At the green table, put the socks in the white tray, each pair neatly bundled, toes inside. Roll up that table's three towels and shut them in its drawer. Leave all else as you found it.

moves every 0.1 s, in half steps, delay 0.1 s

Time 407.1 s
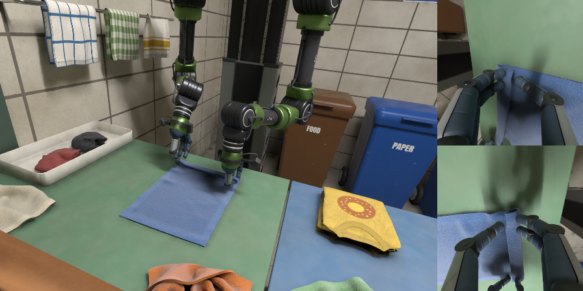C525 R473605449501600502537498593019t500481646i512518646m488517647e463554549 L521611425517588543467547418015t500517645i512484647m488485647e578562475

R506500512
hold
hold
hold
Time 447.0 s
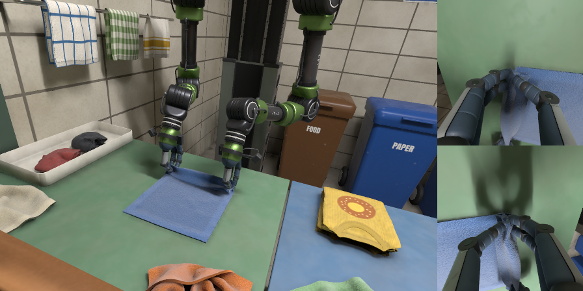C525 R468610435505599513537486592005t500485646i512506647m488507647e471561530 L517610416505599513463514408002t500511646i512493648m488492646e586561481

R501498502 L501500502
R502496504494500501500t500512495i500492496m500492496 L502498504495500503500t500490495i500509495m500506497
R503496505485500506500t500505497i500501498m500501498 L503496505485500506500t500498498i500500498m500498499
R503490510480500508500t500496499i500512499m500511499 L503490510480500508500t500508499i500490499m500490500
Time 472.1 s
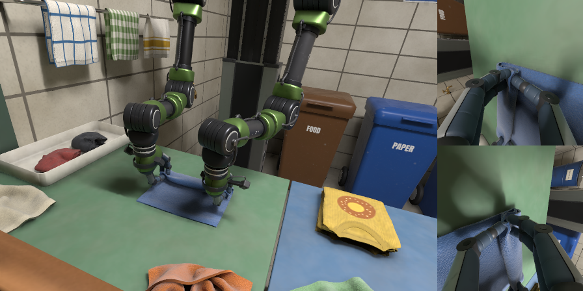C525 R463609423524576561528435570004t500483646i512504647m488504647e467559487 L512609402524575561472566430002t500511645i512493647m488490648e556558449

R498500496476500510500t500501499i500508499m500509499 L498500496476500510500t500504499i500494499m500497498
R497500495468500512500t500499500i500511500m500511500 L498500496468500512500t500506500i500491499m500494499
R499502494466500513500t500499500i500510500m500510500 L498500496464500514500t500506501i500491500
R499502494466500513500i500507500m500508500 L498502496466500513500t500505501m500496500
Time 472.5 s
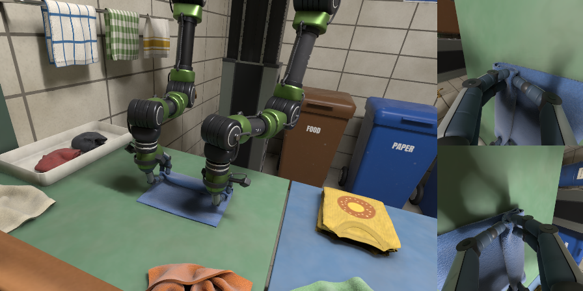C525 R462609421520584550531446578013t500483645i512513647m488513646e468561494 L511609401520584551469554422012t500515645i512488646m488486647e561560455

R499500494473500509500i500502500m500503500 L498500496472500512500t500501501i500497501m500499500
R498500496483500506500m500500501 L498500496483500506500
R499500498t500501500m500500501 Lt500499500
Rt500505498i500496499m500497499 L500500500i500501500
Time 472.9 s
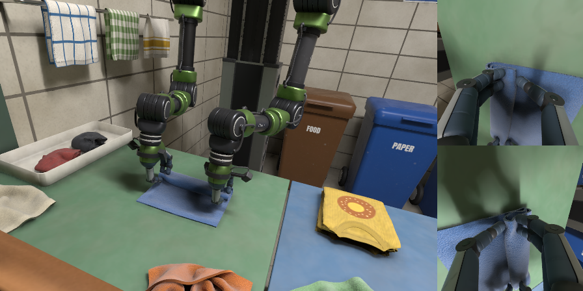C525 R462609420515591538533459585017t500483645i512517647m488517647e469562499 L511610400515591538466541415017t500518646i512483647m488483647e564561460

Rt500509497i500493498m500493498
Rm500494498 Lm500501500
Rt500503499i500497499m500497499
R501498502t500500501m500499500 L501498502
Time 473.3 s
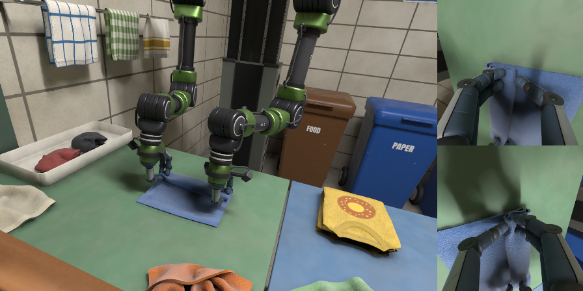C525 R462610420515591538534459585007t500489643i512512645m488513646e469562499 L511610400515591538466540415016t500517646i512484647m488483647e564561460

R500496500498500501500t500499501i500500501 L500496500498500501500m500501500
R499492498495500503500t500499501i500501500m500501500 L500492500495500503500
R498484496489500506500 L499484498489500506500
R499476498481500507500 L501476502481500507500
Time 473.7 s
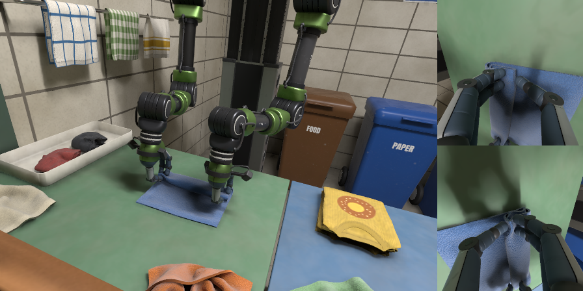C525 R462609419514592536534462586009t500488645i512513646m488514646e469562500 L511609400514592535466538414016t500517646i512484647m488484647e565561460

R502468504472500510500t500499500 L503468505472500510500
R505466509464500514500i500500501 L506468511464500514500
R506472512463500515500 L505470513463500515500
R506480517466500513500 L506480517466500513500
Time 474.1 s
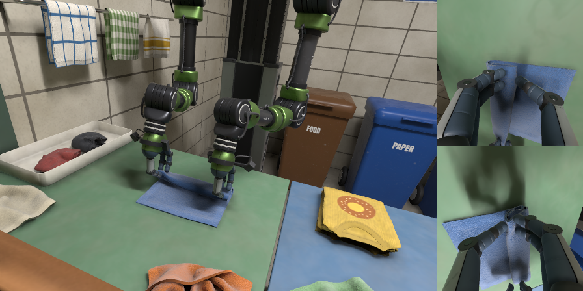C525 R462604420508598519536479591010t500487645i512514646m488515646e471562509 L511604400508598519464520409016t500517646i512484647m488484647e571562468

R508488520470500511500t500496501i500502500m500501501 L508488520470500511500
R511494526476500510500 L510494524476500510500
R512496532480500508500 L512496532480500508500
R514496536483500506500 L515498537484500508500
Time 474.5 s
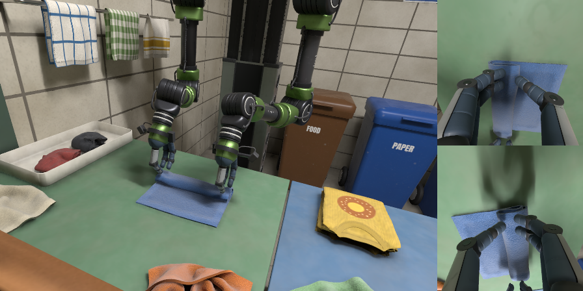C525 R463603423502600504537495593015t500483645i512515646m488516647e471562522 L512603403502600504463504407016t500517646i512484647m488484647e579562476

R516498539487500505500 L517498541487500505500
R515500537490500503500 L517498536491500505500
R513500529495500503500 L510498528
R507500519 L507500519
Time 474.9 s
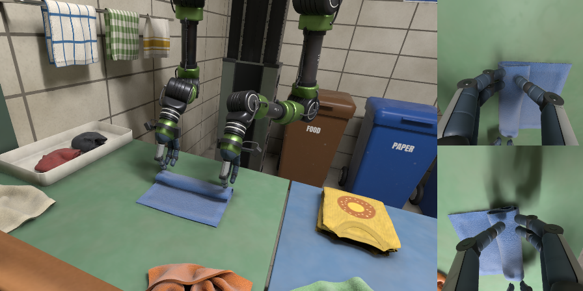C525 R465602428499600498537502593015t500483646i512516646m488516647e470560531 L514603409499600498463498407016t500517646i512484647m488484647e586561482

hold
hold
hold
R501504502496500500500t500497500i500503500m500503500 L503504505496500500500t500503500i500497500m500497500
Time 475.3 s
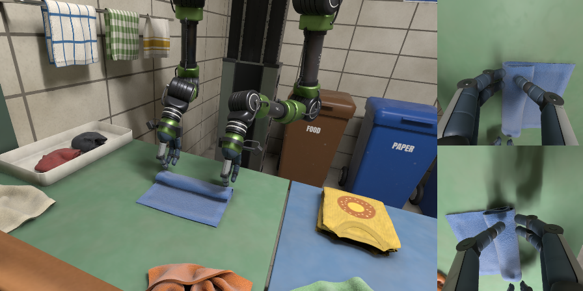C525 R466602429499600498537502593015t500483646i512516646m488516647e470560532 L515603410499600498463498407016t500517646i512484647m488484647e587561482

R501510502492500502500t500492500i500508500m500508500 L505510509492500502500t500508500i500492500m500492500
R499520503487500505500 L506520511487500505500t500507500
R499528503483500506500 L505528509483500506500
R502534504481500507500 L502534508481500507500
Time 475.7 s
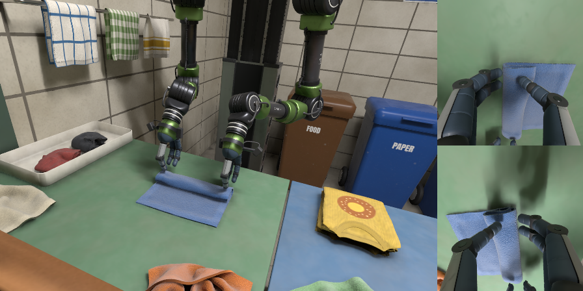C525 R466605429497600492537508593030t500476646i512523646m488523647e470559536 L515606411497600492463491407030t500524646i512477647m488477647e591560484

R502536504481500507500 L501536506481500507500
R502532504485500506500 L502532504486500507500
R502526504488500504500 L502526504489500506500
L501516502
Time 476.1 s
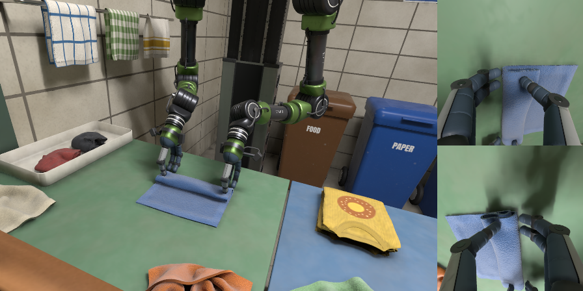C525 R466610429494598483537518591031t500475645i512523646m488524647e468558541 L515611411493598483464482408031t500524646i512476647m488476647e596558487

R501510502
hold
hold
Lt500501500
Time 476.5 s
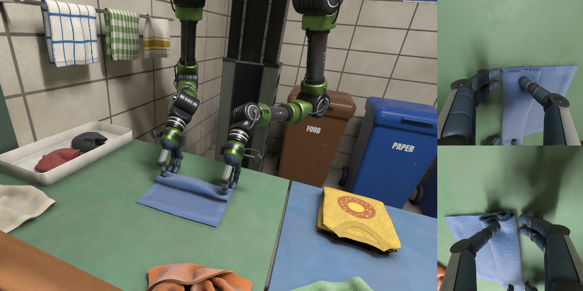C525 R466611429493598482536520591031t500475645i512523646m488524647e468557541 L515612411492598482464480409031t500524645i512476647m488476647e597558487

hold
R500500500t500504500i500496500m500495500 Lt500496500i500505500m500505500
R499498498503500501500t500505500i500495500m500494500 L499500498t500495500i500506500
R498496496 L500500496504500498500m500505500
R498496496504500500500t500505500i500495500m500494500 L500498496t500495500i500506500m500505500
R498498496504500498500t500505500i500495500m500494500 L500498496505500497500t500495500i500506500m500505500
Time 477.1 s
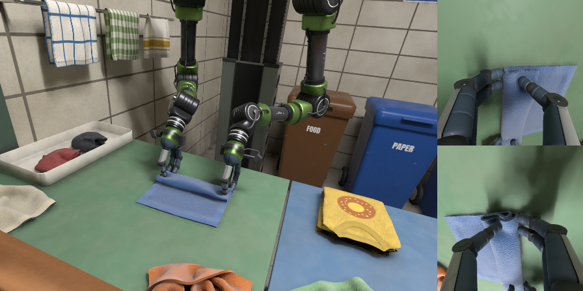C525 R466611429493598482536519591023t500479646i512519646m488518647e468558540 L515611411493598482464481409023t500521646i512481647m488481647e596558487

R498498496505500497500t500505500m500494500 L499498498505500497500t500495500i500506500m500506500
R499496498505500497500t500505500i500495500m500494500 L499498498507500496500t500494500i500506500m500506500
R499496498508500498500t500506500i500495500m500494499 L499498498509500495500t500494500i500506500m500506500
R499496498509500495500t500506500i500495500m500493499 L499498498511500494500t500493499i500507499m500506499
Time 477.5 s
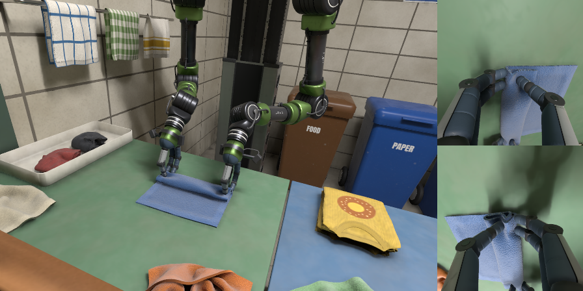C525 R465611428494599485537516592014t500483646i512514647m488513647e469558539 L515611410494599485464484408014t500518646i512487647m488487647e594559486

R498496496513500495500t500506499i500495500m500493499 L501498497513500495500t500498499i500507499m500506499
R498496496517500494500t500502499i500494500 L501498497517500494500i500507499m500506499
R499498498517500494500i500494499m500493499 L499498498517500494500t500500499i500507499
R499498498515500494500i500493499m500492499 L499498498517502494500i500507499m500506499
